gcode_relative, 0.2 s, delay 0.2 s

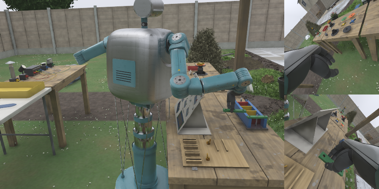R 71 -541 176, -1 0 -100, 87 50 -1, 19, tips 15 29 124, 21 64 125, 4 64 125. L 302 479 268, -1 1 -100, -100 -1 1, 24, tips 15 -27 124, 21 -66 125, 4 -66 125. Base. Camera -1071 -901 655, 72 61 -32, 63 -77 -4

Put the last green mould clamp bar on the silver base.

T1 G91 G1 X47.4 Y10.2 Z1.8 A0.1 B-0.1 C0.8 S4.4
T2 G91 G1 X0.0 Y0.0 Z0.0 A0.0 B0.0 C0.0 S24.6
